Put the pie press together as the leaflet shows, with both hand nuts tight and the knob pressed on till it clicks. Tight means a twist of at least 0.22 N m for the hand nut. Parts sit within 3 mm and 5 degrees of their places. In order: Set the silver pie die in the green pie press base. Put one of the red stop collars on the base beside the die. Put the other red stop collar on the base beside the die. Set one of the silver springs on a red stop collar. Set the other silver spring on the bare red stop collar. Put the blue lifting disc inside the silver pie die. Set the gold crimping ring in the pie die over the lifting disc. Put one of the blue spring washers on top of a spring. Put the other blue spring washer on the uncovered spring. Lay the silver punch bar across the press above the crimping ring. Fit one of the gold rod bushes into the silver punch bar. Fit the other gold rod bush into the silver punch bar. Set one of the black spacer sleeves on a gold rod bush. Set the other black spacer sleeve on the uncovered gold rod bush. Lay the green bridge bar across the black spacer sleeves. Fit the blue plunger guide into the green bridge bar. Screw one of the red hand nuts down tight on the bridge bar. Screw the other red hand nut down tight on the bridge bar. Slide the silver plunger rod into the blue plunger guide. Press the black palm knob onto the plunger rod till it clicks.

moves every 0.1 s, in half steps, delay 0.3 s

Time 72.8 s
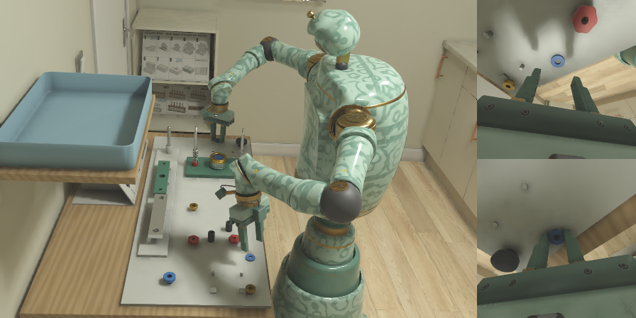C529 R496732700501600500412501547027e543654750 L524722530516598486568500573052e565654487

R479426440
R473424424
R471426416
R473426416
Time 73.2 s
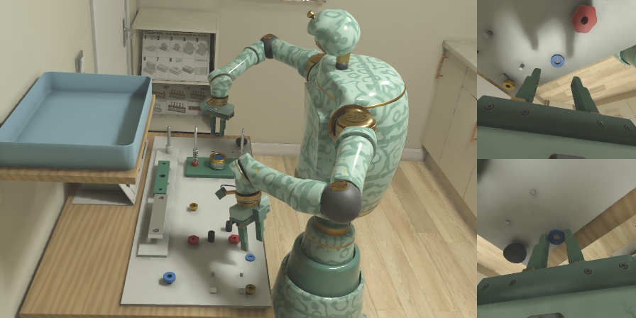C529 R495723697500600500412501547027e542651749 L524722530516598486568500573052e565654487

R471424416
R471426416
R471428414
R471430416
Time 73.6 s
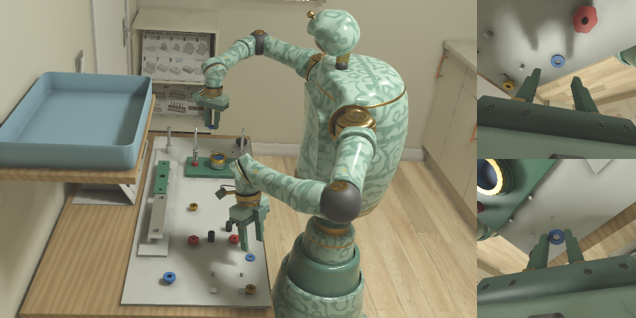C529 R489707680501600500412501547027e530645739 L524722530516598486568500573052e565654487

R471442416
R475460422
R481480440
R486490462500500502500
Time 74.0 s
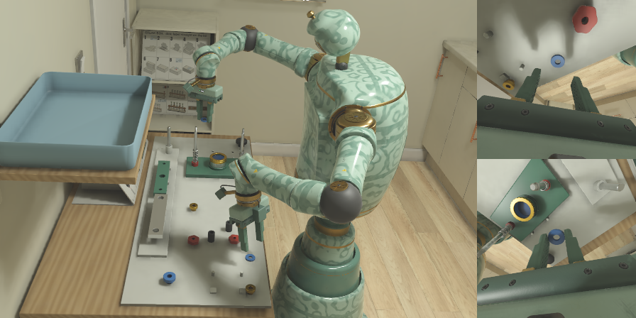C529 R483692662501600500412501547027e519637725 L524722530516598486568500573052e565654487

R494498484
hold
R500500500500500500500
hold
